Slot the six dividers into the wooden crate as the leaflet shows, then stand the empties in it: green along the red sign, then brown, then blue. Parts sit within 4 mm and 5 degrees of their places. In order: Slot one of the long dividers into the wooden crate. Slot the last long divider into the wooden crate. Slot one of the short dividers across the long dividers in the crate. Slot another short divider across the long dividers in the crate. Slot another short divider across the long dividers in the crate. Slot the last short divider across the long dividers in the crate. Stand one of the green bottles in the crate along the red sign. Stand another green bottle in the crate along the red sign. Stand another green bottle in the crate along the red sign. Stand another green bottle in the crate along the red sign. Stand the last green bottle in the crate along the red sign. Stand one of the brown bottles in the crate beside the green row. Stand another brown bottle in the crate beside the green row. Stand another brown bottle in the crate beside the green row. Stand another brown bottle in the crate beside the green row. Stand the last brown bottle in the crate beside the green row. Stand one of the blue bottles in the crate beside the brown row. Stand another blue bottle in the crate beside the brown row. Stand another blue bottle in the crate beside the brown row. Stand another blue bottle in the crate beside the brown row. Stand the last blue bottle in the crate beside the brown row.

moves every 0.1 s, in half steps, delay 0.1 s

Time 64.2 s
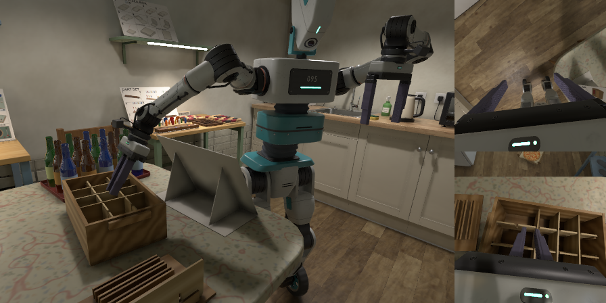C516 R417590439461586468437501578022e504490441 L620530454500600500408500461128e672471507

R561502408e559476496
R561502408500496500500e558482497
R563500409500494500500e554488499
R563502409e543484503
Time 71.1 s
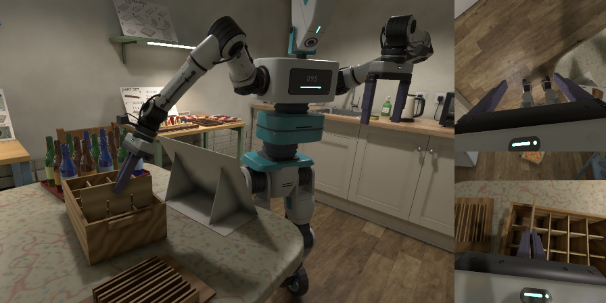C516 R421588434460587469438500579004e499478445 L620530454500600500408500461128e672471507

R500562500e484550488
R500562500e484550491
R500552500e487544494
R500540500
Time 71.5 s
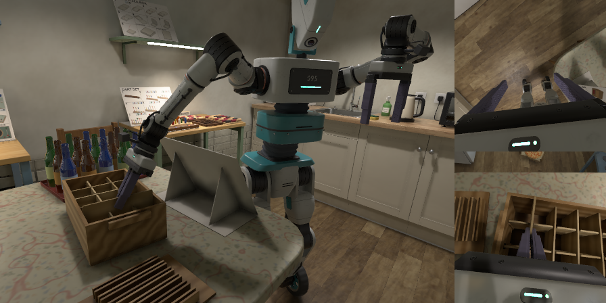C516 R421602434460587469438500579004e496489443 L620530454500600500408500461128e672471507

R502530501
R502522501500500500518
R500512500
hold
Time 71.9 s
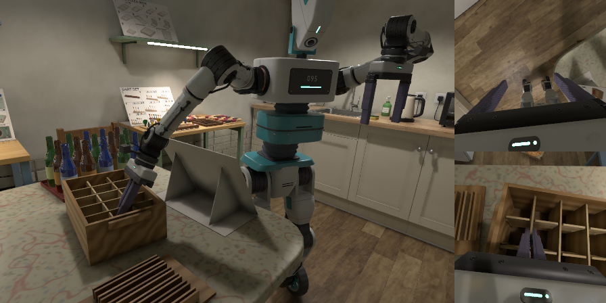C516 R421608434460586469438500579004e496494442 L621530454500600500408500461128e672471507

hold
hold
hold
hold
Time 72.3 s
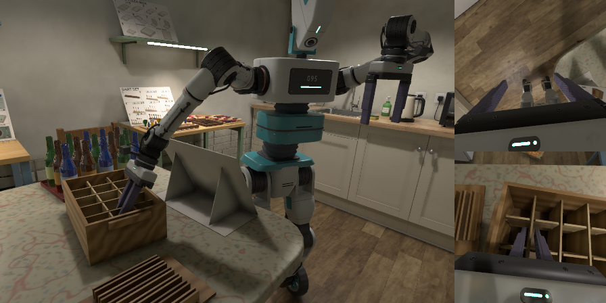C516 R421608434460587469438500579022e496494442 L620530453500600500408500461128e672471507

hold
hold
R500468500500500500530
R500434500e508440509
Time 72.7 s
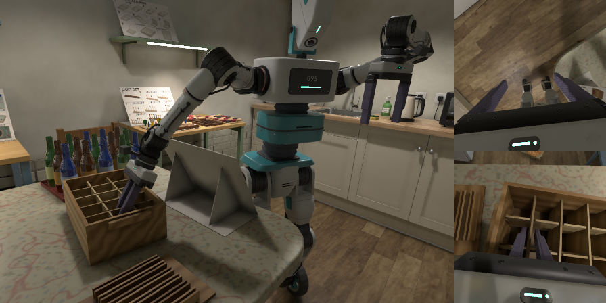C516 R421603434460586469438500579022e497492442 L620530453500600500408500461128e672471507

R499412507500498500500e507422517
R496404517500494500500e509422521
R492410533500480500500e500438521
R492422549500468500500e483458522
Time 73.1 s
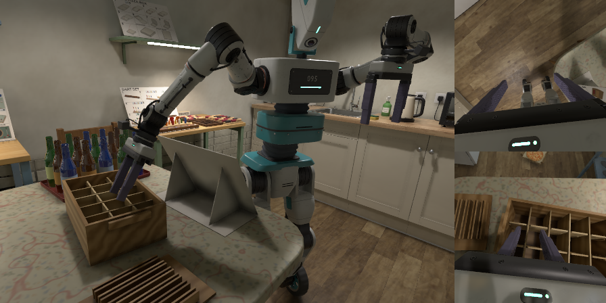C516 R420583440463586465431500572052e498476446 L621530453500600500408500461128e672471507

R490428560501464498500
R486430565501462498500
R488432566498462499500
R489434562498464499500
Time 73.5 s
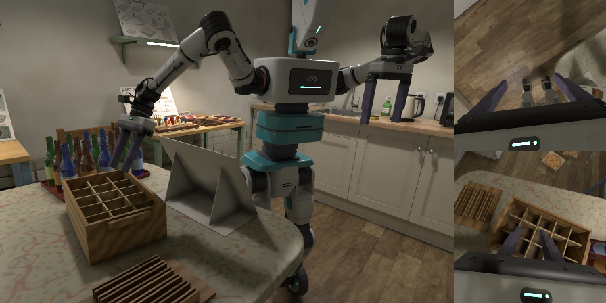C516 R417570452474587457415500553052e491470451 L620530454500600500408500461128e672471507

R491446550500470500500
R494460537500476500500
R496480520
R498494506500496500500
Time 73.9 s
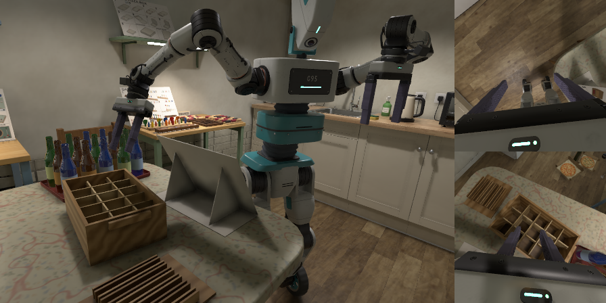C516 R416561461481587453407501538052e485469455 L620530454500600500408500461128e672471507

hold
hold
B499500500
B493500498
B483500495
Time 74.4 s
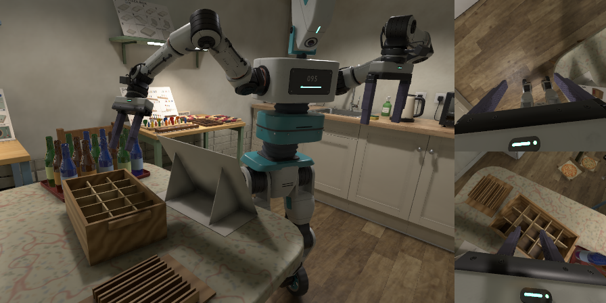C516 R416561461482587453407500537052e484469456 L620530454500600500408500461128e672471508

B470500491
B459500488
B449501485
B443501483
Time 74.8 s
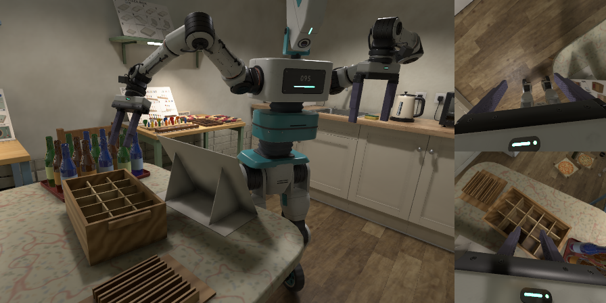C516 R407561479480587454408500540052e475469475 L612530466500600500407500464128e664471520

B439501482
B437501482
B437501482
B441501483
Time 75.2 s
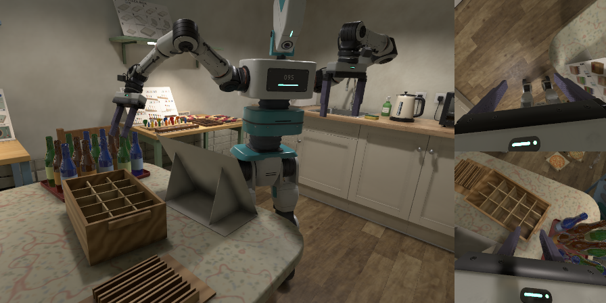C516 R394561514478587455411500545052e460469506 L597530489500600500405500469128e652471541

R500500500 B447501484
B455501487
B465500490
B476500493
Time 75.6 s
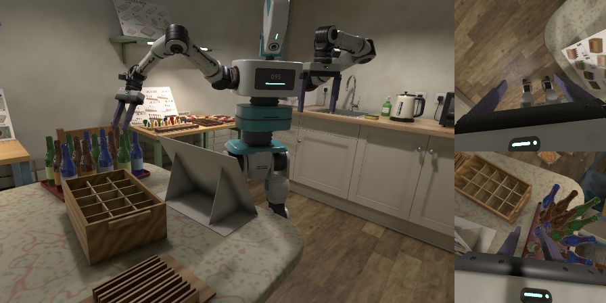C516 R383560545476586456413501549052e451469530 L585530511500600500404500473128e644471556

B488500496
hold
hold
hold
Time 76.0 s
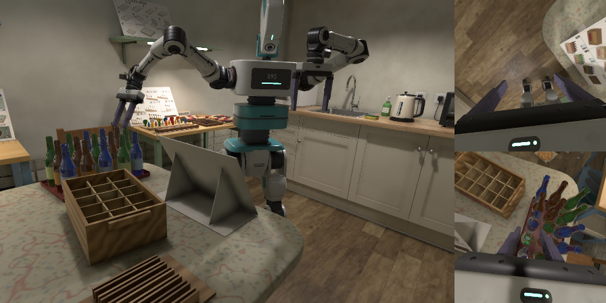C516 R382561549475586456413500550052e449469533 L584530513500600500403500474128e643471559

hold
hold
hold
R500502500
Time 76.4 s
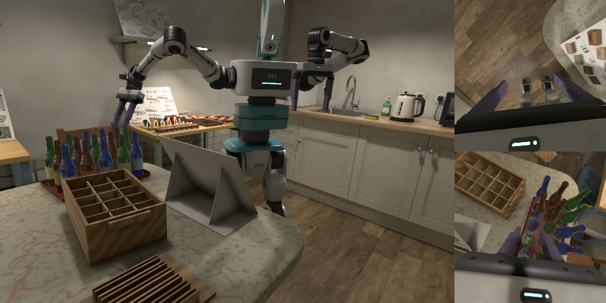C516 R382561548475587456413500550052e449469533 L584530513500600500403500474128e643471559

R500518500
R502532501
R502528501
R499514502
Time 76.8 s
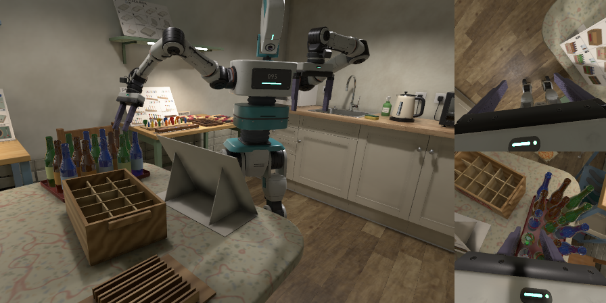C516 R382566549475587456413500550052e447471534 L584530513500600500403500474128e643471559

R500506500
hold
hold
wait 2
R500516500
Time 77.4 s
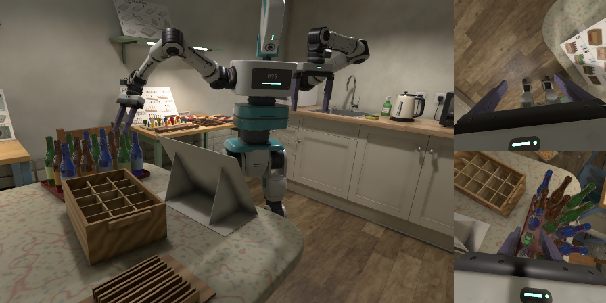C516 R382566549475587456413500550052e447471534 L584530513500600500403500474128e643471559

R500536500
R497548500
R499550502
R500544500
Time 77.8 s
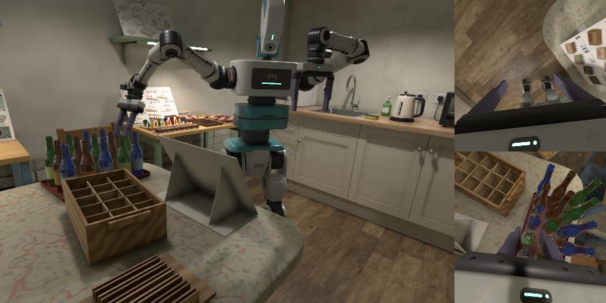C516 R382576549475587456413500550052e443474535 L584530513500600500403500474128e643471559

R500532500502500501460
R500518500502500501460
R501508498500500500460
hold
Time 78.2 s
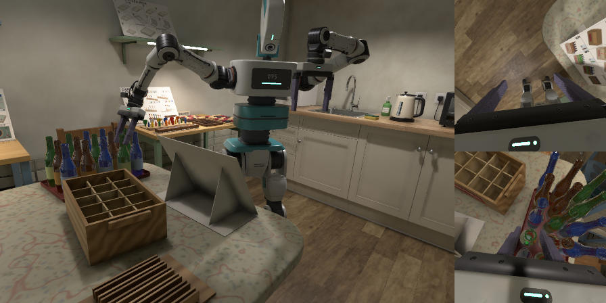C516 R382580549475587457413500550052e441476536 L584530513500600500403500474128e643471559

hold
R499500502500500500466
hold
hold
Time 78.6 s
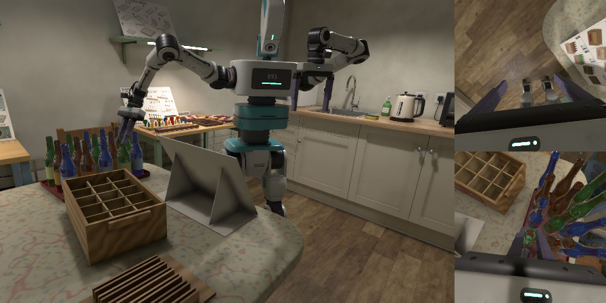C516 R382581549475587457413500550028e441476536 L584530513500600500403500474128e643471559

hold
hold
R500468500
R500432500
R501406498
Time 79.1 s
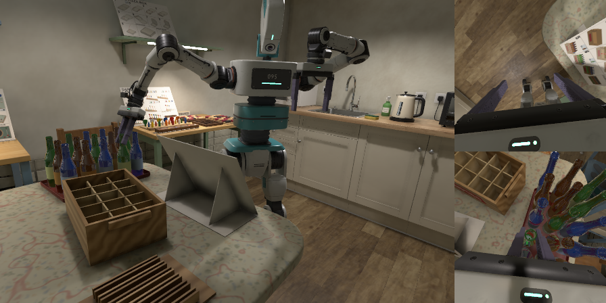C516 R382574549475587457413500550028e444474535 L583530513500600500403500474128e643471559

R501394498
R503388497
R504390493
R515406468499496502500
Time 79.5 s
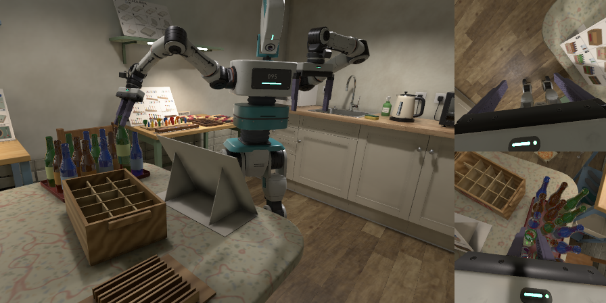C516 R382553548475587457413500550028e454467532 L584530513500600500403500474128e643471559

R530426441499492502500
R541456419500488500500
R550486406500486500500
R552500400500486500500
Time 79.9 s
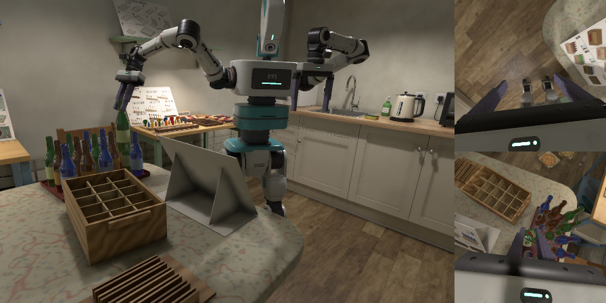C516 R390539534478587456410500544028e469464526 L584530513500600500403500474128e643471559

R552502400498486499500
R552502400498486499500
R552502400500486500500
R552502400499486502500
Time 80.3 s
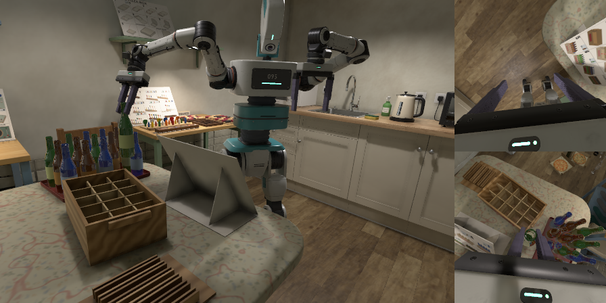C516 R401540512483587453406500535028e485466521 L584530513500600500403500474128e643471559

R553502403499486502500
R553502403498486499500e551510494
R552500400498486499500e545510497
R551502401500488500500e541514496
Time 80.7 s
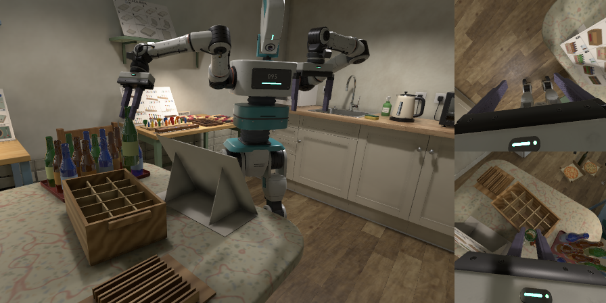C516 R413541490488587452403500525028e497469519 L584530513500600500403500474128e643471559

R554502401500488500500
R554500401499486502500
R553502403497486500500
R553502403498486499500
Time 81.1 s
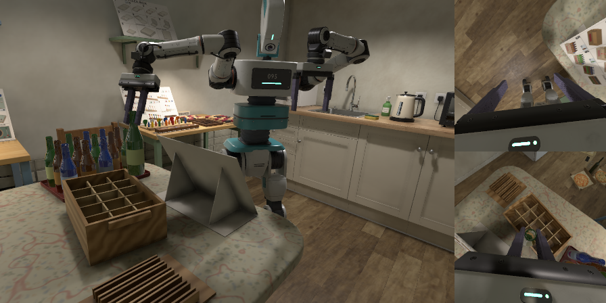C516 R425542468492587451401499515028e503474518 L584530513500600500403500474128e643471559

R551502401500486500500
R550502403499486502500
R549504410497488500500
R539510428498490499500
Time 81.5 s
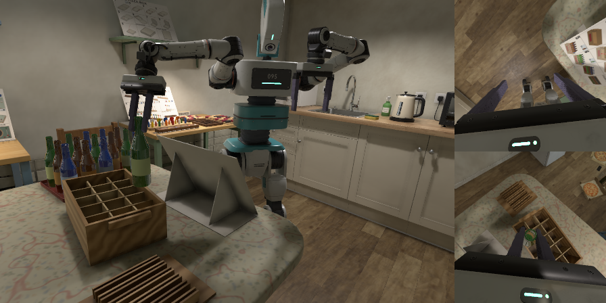C516 R437543447498587451400500504028e504479516 L584530513500600500403500474128e643471559

R525516450498494499500
R512516474
R504508493
R500502500
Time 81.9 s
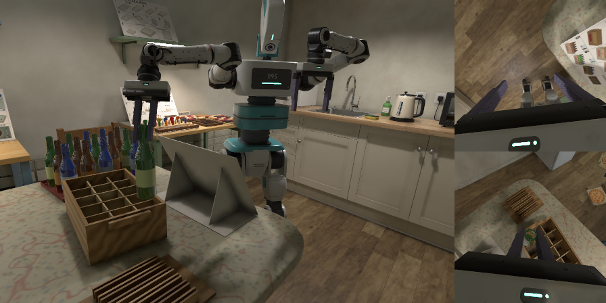C516 R442546437500587450400500501028e503483515 L584530513500600500403500474128e643471559

hold
hold
hold
hold
R502518501
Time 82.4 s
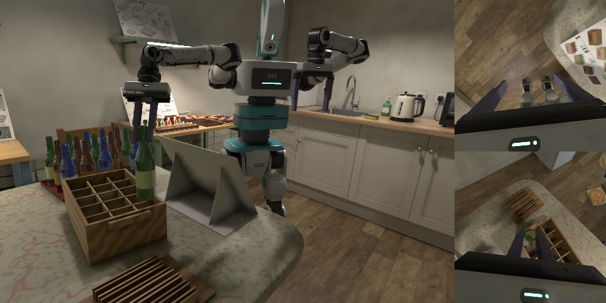C516 R442547437500587450400500501028e503483515 L584530513500600500403500474128e643471559

R502544501
R500570500
R500586500
R499592502
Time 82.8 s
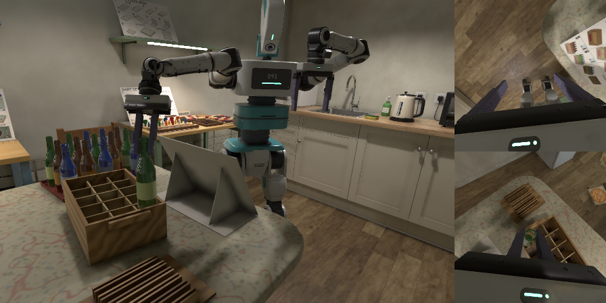C516 R442564437500586450400500501028e503490513 L584530513500600500403500474128e643471559

R499586502
R500568500
R502548501e494520498
R502530501e496510499
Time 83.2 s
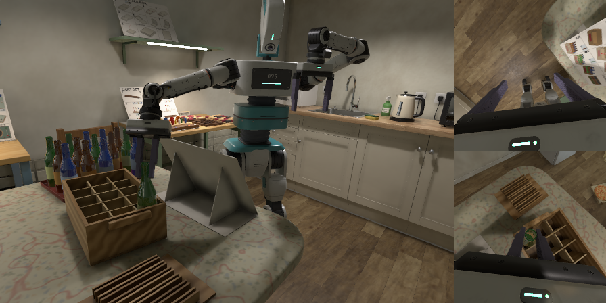C516 R442578437500587450400500501028e502497512 L584530513500600500403500474128e643471559

R502522501500498500524
hold
hold
hold
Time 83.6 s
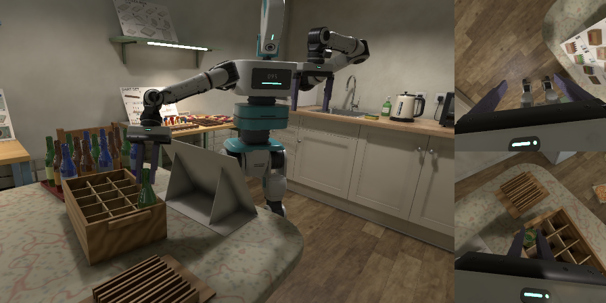C516 R442580437500586450400500500029e501499512 L584530513500600500403500474128e643471559

hold
R500502500
hold
hold
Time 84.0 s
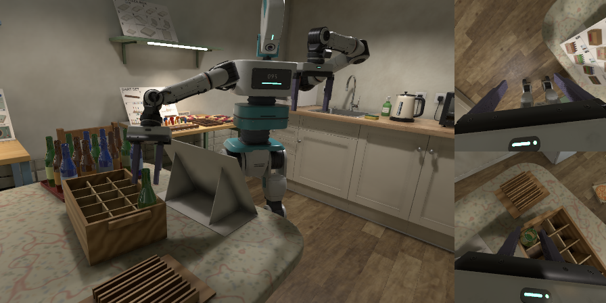C516 R442580437500587450400500500052e501499512 L584530513500600500403500474128e643471559

hold
R500470500
R497440503500502500500
R484426518499506502500
R470432538499510502500
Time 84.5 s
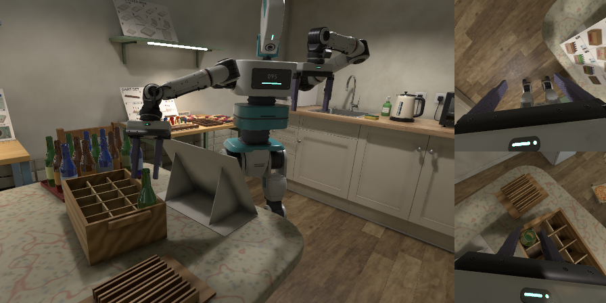C516 R441569439499586449400500502052e503493513 L584530513500600500403500474128e643471559

R450458557497516500500
R437488573496520499500
R431500580494522500500
R429502582494522500500e483484501
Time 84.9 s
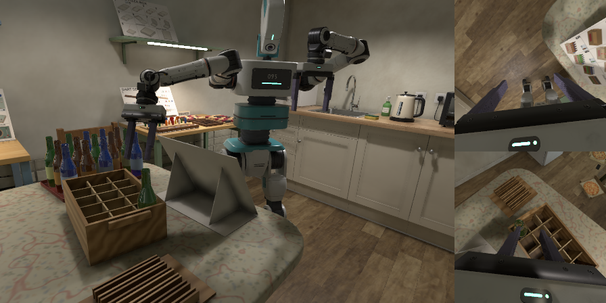C516 R430564451493585447401500514052e502488513 L584530513500600500403500474128e643471559

R431502583496524502500e476486500
R432502581496524502500
R431502580495522503500
R431502580495522503500
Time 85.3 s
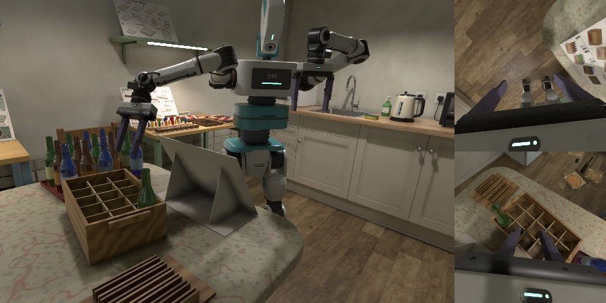C516 R412564472481582446406500533052e496486513 L584530513500600500403500474128e643471559

R431502583496524502500
R431502583496524502500e453494502
R431502583496522502500
R431500583497522503500
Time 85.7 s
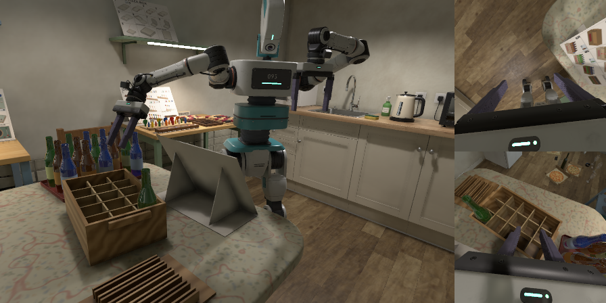C516 R399565488472580447412500547052e486485513 L584530513500600500403500474128e643471559

R431500583496522505500
R431502583496524505500
R431502583496524505500
R431502583496522505500e440502514
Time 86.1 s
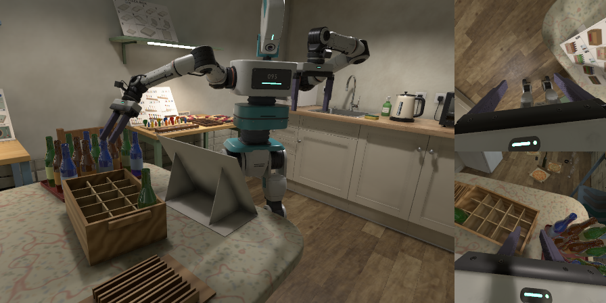C516 R383565506461577450421500562052e474488515 L584530513500600500403500474128e643471559

R431500583496522505500
R429500584496524505500
R431500586496524505500
R432500584496522505500
